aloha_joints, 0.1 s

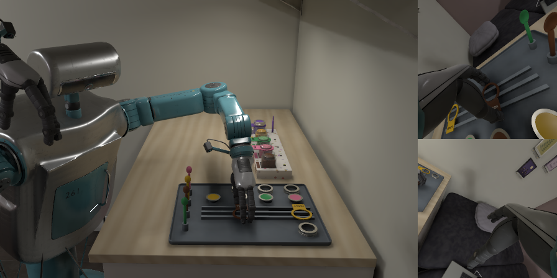R joints 169 59 -78 100 105 -115 45, 444 -314 360, 0 0 -100, 100 0 0, 96, tips 15 -12 123, 21 106 124, 4 106 125. L joints 126 47 -100 103 93 -49 7, 629 138 23, 1 -1 -100, -65 76 -1, 79, tips 15 0 124, 24 -94 125, 7 -94 125. Torso joints 55. Base. Camera 984 -692 566, -45 82 -36, 88 48 0
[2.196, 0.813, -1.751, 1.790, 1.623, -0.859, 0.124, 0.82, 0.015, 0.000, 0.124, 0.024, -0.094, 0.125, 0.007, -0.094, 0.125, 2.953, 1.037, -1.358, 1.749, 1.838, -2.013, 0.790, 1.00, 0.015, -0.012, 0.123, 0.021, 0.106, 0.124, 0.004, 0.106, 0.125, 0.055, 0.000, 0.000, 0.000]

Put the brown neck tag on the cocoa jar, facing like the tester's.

[2.190, 0.813, -1.753, 1.792, 1.615, -0.853, 0.127, 0.78, 0.015, -0.004, 0.124, 0.024, -0.092, 0.126, 0.007, -0.092, 0.125, 2.953, 1.037, -1.358, 1.749, 1.838, -2.013, 0.790, 1.00, 0.015, -0.012, 0.123, 0.021, 0.106, 0.124, 0.004, 0.106, 0.125, 0.055, 0.000, 0.000, 0.000]
